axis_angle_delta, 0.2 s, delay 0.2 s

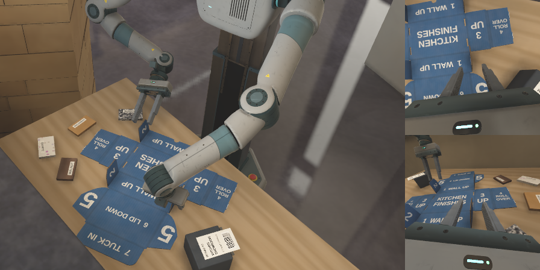R 408 -153 77, 90 23 -37, 13 -95 -29, 55. L 649 135 69, -40 -5 -91, -13 99 0, 55. Base. Camera 1376 526 1262, -63 -28 -72, -50 86 10

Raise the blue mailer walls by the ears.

right position: 0.0 0.2 -3.3
left position: -1.4 -0.6 -3.3
base: 0.0 0.0 0.0
